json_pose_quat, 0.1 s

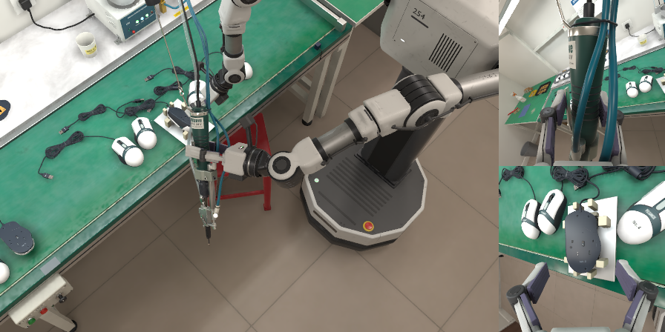R 557 -483 107, 48 -29 -83, -88 -13 -46, 93. L 784 -196 507, 38 -89 -25, -77 -15 -62, 44. Camera 1113 252 1532, -33 -29 -90, -71 70 4
{"right": {"position": [0.557, -0.483, 0.107], "rotation": [0.061, -0.695, 0.655, -0.289], "gripper": 0.093}, "left": {"position": [0.784, -0.196, 0.507], "rotation": [0.141, 0.473, -0.635, 0.595], "gripper": 0.044}}

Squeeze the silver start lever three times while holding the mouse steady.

{"right": {"position": [0.556, -0.489, 0.095], "rotation": [0.068, -0.695, 0.652, -0.295]}, "left": {"position": [0.786, -0.191, 0.508], "rotation": [0.142, 0.473, -0.634, 0.595], "gripper": 0.041}}
